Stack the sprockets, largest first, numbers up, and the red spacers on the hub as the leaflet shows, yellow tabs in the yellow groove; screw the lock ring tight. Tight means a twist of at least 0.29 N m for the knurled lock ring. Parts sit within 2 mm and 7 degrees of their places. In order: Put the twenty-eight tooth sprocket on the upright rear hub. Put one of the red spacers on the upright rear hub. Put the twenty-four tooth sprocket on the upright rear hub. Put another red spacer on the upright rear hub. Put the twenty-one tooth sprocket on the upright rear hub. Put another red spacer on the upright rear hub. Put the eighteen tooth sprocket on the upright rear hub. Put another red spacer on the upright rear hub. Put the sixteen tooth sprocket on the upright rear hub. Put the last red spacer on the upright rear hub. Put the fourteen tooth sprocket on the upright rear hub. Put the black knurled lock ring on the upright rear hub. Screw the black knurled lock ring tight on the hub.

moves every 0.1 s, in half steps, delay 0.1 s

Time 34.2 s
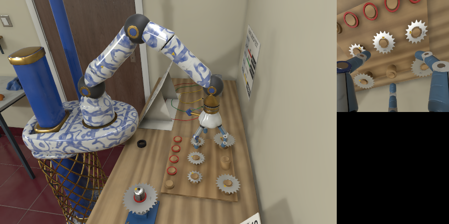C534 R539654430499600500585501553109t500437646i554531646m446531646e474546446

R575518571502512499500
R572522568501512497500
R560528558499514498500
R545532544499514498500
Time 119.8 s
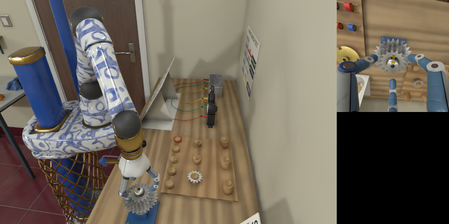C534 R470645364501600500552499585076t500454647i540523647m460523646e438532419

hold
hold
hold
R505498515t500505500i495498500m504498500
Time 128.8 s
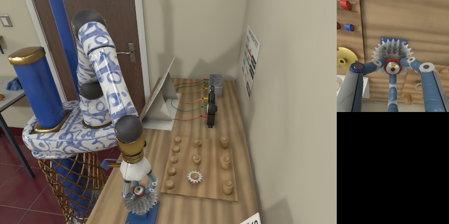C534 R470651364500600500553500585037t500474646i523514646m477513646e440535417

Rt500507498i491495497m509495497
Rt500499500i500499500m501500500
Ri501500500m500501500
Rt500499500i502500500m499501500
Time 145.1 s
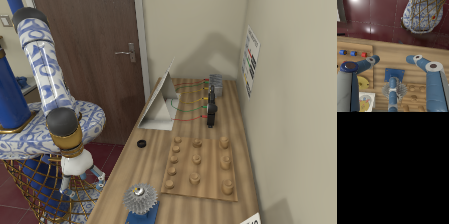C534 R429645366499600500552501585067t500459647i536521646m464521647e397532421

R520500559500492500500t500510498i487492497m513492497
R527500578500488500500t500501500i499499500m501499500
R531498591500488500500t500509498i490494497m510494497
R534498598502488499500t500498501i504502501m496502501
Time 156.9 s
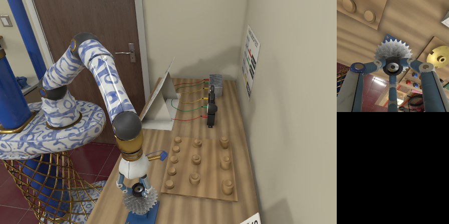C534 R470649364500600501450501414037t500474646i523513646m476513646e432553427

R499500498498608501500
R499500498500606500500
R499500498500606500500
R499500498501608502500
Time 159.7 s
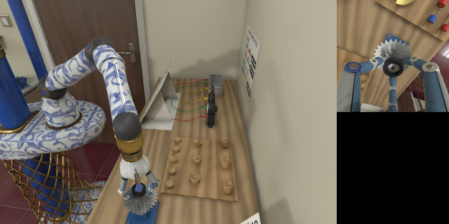C534 R470649363500600500400500493053t500465646i530517647m470517646e439559433

R500500500500390500500
R500498500500388500500
R500498500499388498500
R500500500500388500500
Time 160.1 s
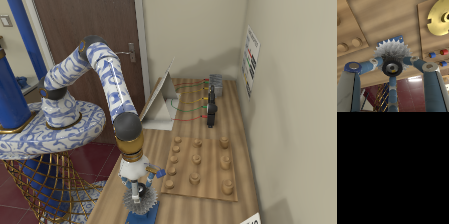C534 R470649363500600500430500428053t500465646i530517647m470517646e434555429

R500500500500390500500
R500500500500390500500
R500498500500390500500
R499498498500388500500
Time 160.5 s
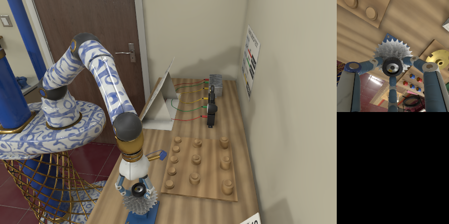C534 R470649363500600500516500401053t500465646i530517647m470517646e430552425

R500500500500388500500
R500500500500390500500
R500500500500390500500
R500500500500390500500
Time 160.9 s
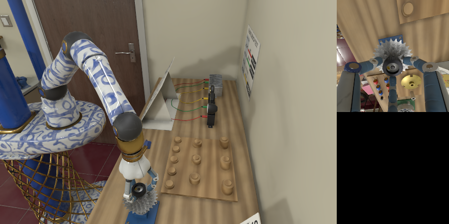C534 R470649363500600500578500437053t500465646i530517647m470517646e425551421

R498498501500388500500
R498498501500388500500e484494484
R500500500500390500500
R500500500500390500500
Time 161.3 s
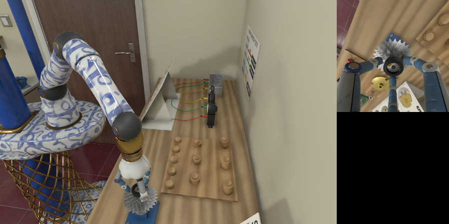C534 R470649363500600500599500515053t500465646i530517647m470517646e421549417

R500500500500390500500
R500500500500388500500
R500500500500388500500
R500500500500388500500
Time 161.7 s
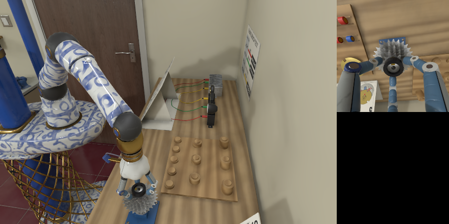C534 R470649363500600500546500589053t500465646i530517647m470517646e417549412

R500500500500390500500
R500500500499390498500
R500498500499390498500
R498498501500394500500
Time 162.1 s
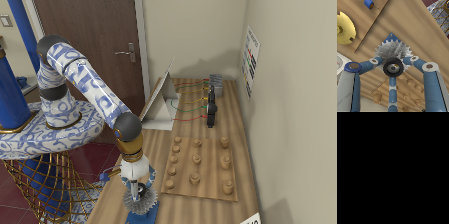C534 R470649363500600500466500594053t500465646i530517647m470517646e413550408

R500500500500432500500
R500500500500474500500
R500500500500496500500
hold
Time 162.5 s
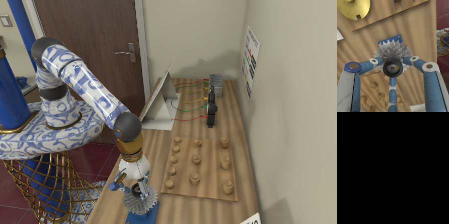C534 R470649363500600500447500585053t500465646i530517647m470517646e411550406

Rt500501500i498499500m501499500
Rt500507500i493496500m506497500
Rt500511500i491494500m509495500
Rt500504499i494496498m506497498
Rt500509496i485492493m515491493
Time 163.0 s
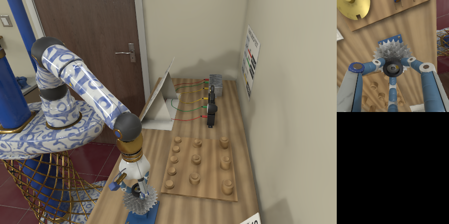C534 R470649363500600500447500585041t500472646i524514646m475515646e411550406

Rt500517492i475486486m525486487
Rt500520491i473485484m528484485
Ri474485485
R500498500500504500500m527485485
R500498500500542500500
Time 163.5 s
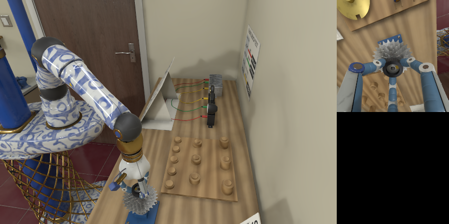C534 R470650363500600500448500585038t500474645i523513646m476514645e411550406

R500498500500584500500
R500498500500606500500
R499498498500612500500
R499496498500612500500
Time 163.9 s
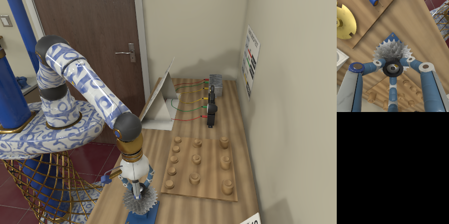C534 R470650364500600500507500600037t500474645i524512646m477514645e415549410

R500496500500610500500i473487485m525483485
R499498498500610500500
R499498498500612500500
R501496497500612500500
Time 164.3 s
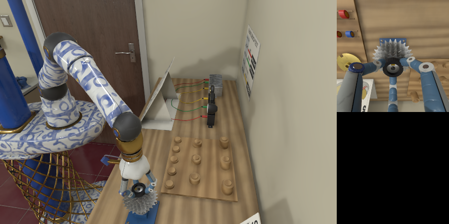C534 R470650364500600500578500562037t500474645i524512646m477514645e419549414

R501496497500612500500
R501496497500610500500e525506523
R499496498502610499500
R499496498500612500500i472488485m524483486
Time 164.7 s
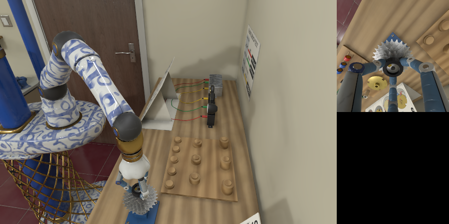C534 R470650364500600501597500474037t500474645i524512646m477514645e423550419

R499496498500612500500
R499496498500610500500
R499496498500612500500
R499496498500612500500
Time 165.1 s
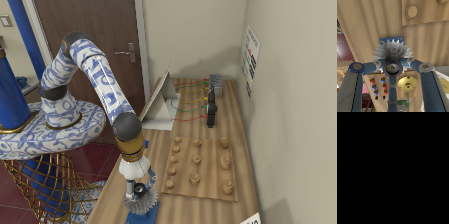C534 R470650364500600500555500416037t500473645i523512646m476513645e428551423

R499496498500612500500
R499496498500610500500
R499496498500610500500
R499496498500612500500
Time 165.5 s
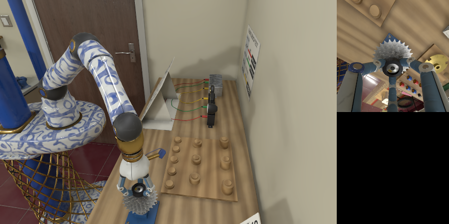C534 R470650363500600500465500406037t500473645i523512646m476513645e432554427

R497496499500612500500
R498496501500610500500e524516521
R498496501500610500500
R500496500500612500500m526485485
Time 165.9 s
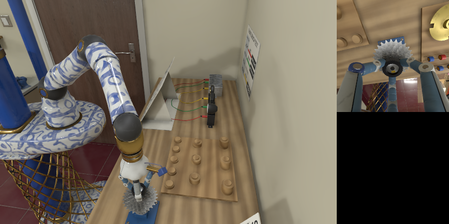C534 R470650363500600500407500463037t500473645i523513645m476513646e437557431

R500496500500612500500
R500496500500610500500
R500496500500606500500
R500496500500570500500
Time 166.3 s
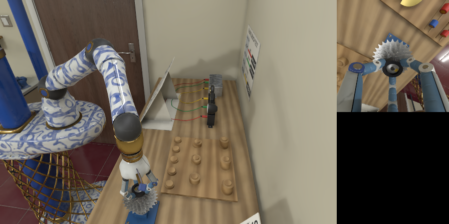C534 R470650363500600500410500543037t500474645i523513645m476513646e440561434

R500496500500526500500
hold
hold
Rt500511496i485492493m516491493
Rt500501500i498499500m502499500
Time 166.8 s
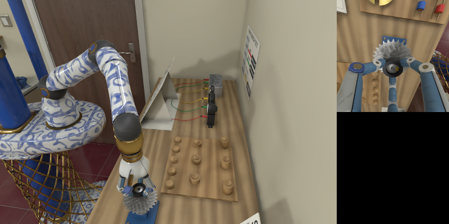C534 R470650363500600500415500553038t500473645i523513646m475513646e441561435

Rt500499500i501500500m499500500
Rt500499500i501500500m499500500
Rt500498499i501501499m499500499
Rt500498499i501501499m499501499
Rt500497500i502501500m498501500
Rt500499500m498501500
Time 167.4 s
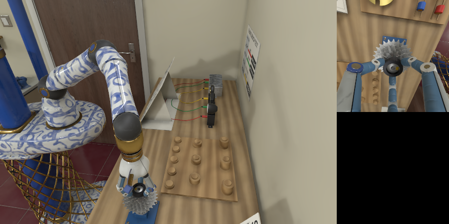C534 R470649363500600500415500553046t500469645i526515646m472515646e441561435

Rt500498501i503502500m498501500
Rt500498501i503502500m499501500
R500500500500480500500t500497501m499501500
R500500500500436500500m499501501
R500500500500402500500
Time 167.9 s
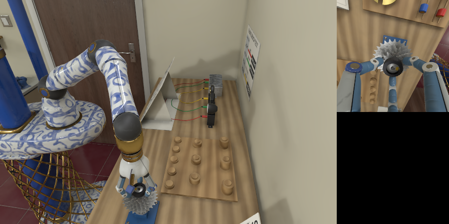C534 R470649363500600500406500534051t500467646i529517646m471516646e440560434

R500498500500390500500i501500501e485484488
R500498500500390500500
R501500502499388498500
R498500501499388498500
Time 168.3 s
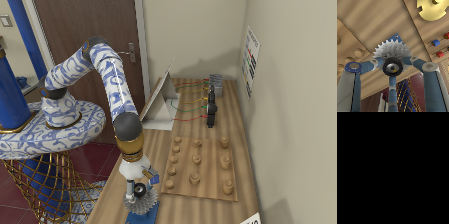C534 R470650363500600501412500453053t500466646i530517647m470517647e436556431

R500498500500390500500
R500498500498390501500
R499498498500388500500
R498500501500388500500
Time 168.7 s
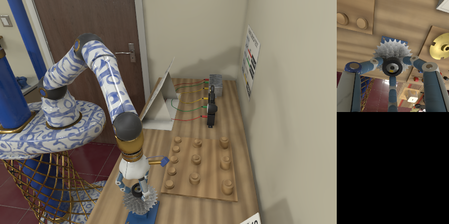C534 R470649363500600500475500403053t500466646i530517647m470517647e432553427

R500500500500390500500
R500500500500390500500
R500498500500390500500
R500498500500390500500
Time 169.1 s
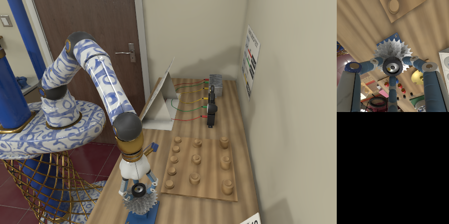C534 R470649363500600500563500422053t500466646i530517647m470517647e427551422

R500500500500390500500
R499500498500388500500
R500500500500390500500e484498484
R500498500500390500500
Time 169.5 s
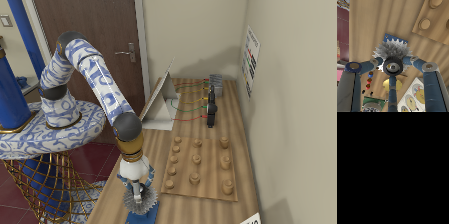C534 R470649363500600500599500484053t500466646i530517647m470517647e423550418

R500498500500388500500
R500500500500390500500
R500500500500390500500
R500500500500388500500
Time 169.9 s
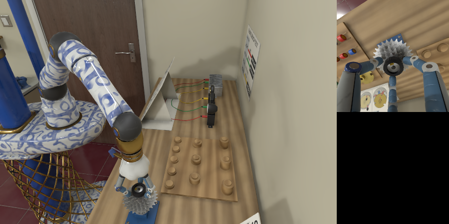C534 R470649363500600500571500570053t500466646i530517647m470517647e419549414

R498500501500390500500
R498500501500390500500
R500500500500388500500
R500500500499390498500
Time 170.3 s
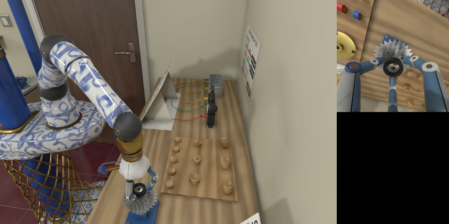C534 R470649363500600500506500600053t500466646i530517647m470517647e414550410

R500500500499390498500
R498498501500410500500
R500500500500454500500
R500500500
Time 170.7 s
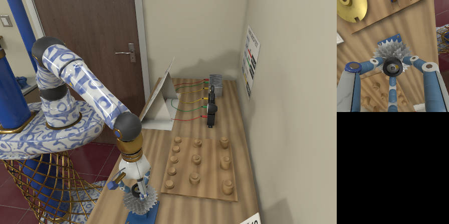C534 R470649363500600500447500585053t500466646i530517647m470517647e411550406

hold
R500498500500500500500
hold
R500500500
Rt500504501i495498500m505498500
Rt500509501i490495500m510495500
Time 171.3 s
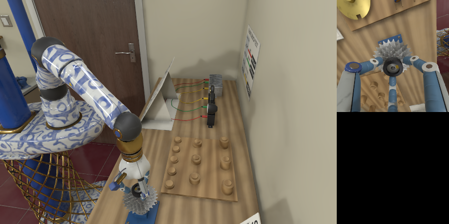C534 R470649363500600500447500585052t500466646i530517647m470517647e411550406

Rt500502500i495498499m505498499
Rt500509497i487493495m513493495
Rt500515493i480489489m521488489
Rt500512495i483490492m518490492
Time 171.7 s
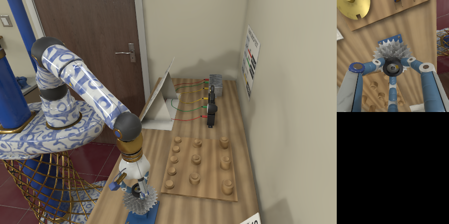C534 R470650363500600500447500585038t500474646i523513646m475514646e411550406

Rt500513495i481489491m521488490
Rt500515494i479488489m524487488
R500498500500522500500t500517492i476487487m526485486
R500498500500564500500t500519491i473485485m529484484
R500498500500598500500
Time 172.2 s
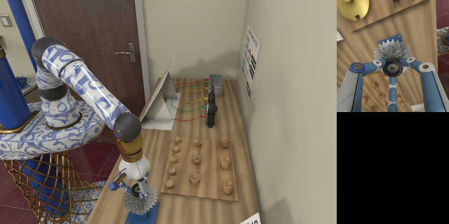C534 R470650363500600501466500594038t500474645i524512646m476514646e412550407

R500498500500610500500i472487485
R500498500500610500500m527483484
R499496498500610500500
R499496498500612500500
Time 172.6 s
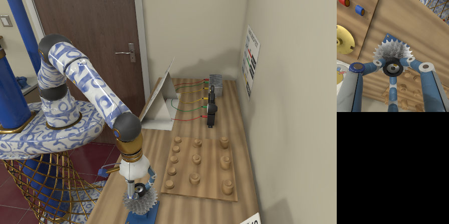C534 R470650364500600500546500589037t500474645i524512646m477514646e416549412

R499498498501612502500
R502496499501612502500
R501496497500612500500e526502525
R501498497500612500500i471488484
